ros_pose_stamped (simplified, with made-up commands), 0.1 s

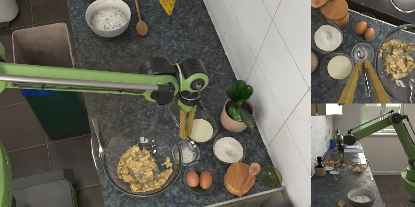R 802 -76 119, -7 -25 -97, -88 -45 18, 4. Camera 559 -555 1241, 13 47 -87, 97 -24 2
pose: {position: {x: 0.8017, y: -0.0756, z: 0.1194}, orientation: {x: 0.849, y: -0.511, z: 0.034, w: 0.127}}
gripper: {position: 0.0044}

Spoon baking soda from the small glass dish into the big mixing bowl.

pose: {position: {x: 0.8010, y: -0.0755, z: 0.1051}, orientation: {x: 0.850, y: -0.510, z: 0.038, w: 0.127}}
gripper: {position: 0.0000}
